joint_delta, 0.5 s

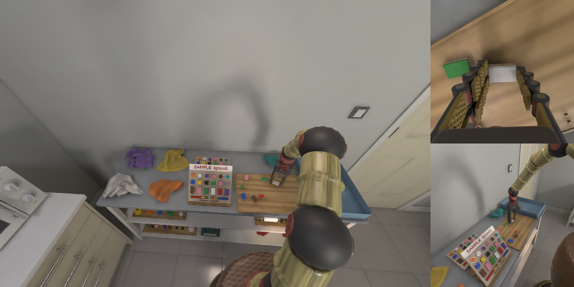R joints 34 27 39 77 0 37 4, 537 -340 847, 0 0 -100, -62 -79 0, 41. Torso joints 246. Base. Camera 59 168 1743, 70 -16 -69, -22 -98 0

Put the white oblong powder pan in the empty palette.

R419467487515498530723494 B500500500
